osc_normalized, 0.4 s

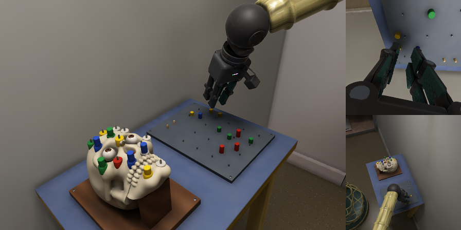R 687 -190 77, 42 -7 -91, 16 99 0, 23. Camera 240 244 414, 71 -46 -54, -57 -82 -5

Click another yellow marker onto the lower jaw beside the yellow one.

[0.059, -0.128, -0.127, 0.006, 0.003, 0.077, 0.59]
